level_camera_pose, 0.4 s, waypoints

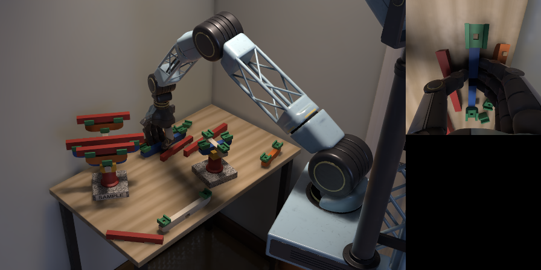R -150 1193 1715, -4 100 5, -69 -7 72, 16, tips 0 -21 177, 30 18 179, 0 18 179, -30 18 178. Camera 1226, 1 56 83, 100 -1 0
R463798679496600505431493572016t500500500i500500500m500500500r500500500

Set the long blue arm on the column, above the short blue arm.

R463783679496600505431493572001t500521491i500489496m500489495r500490497
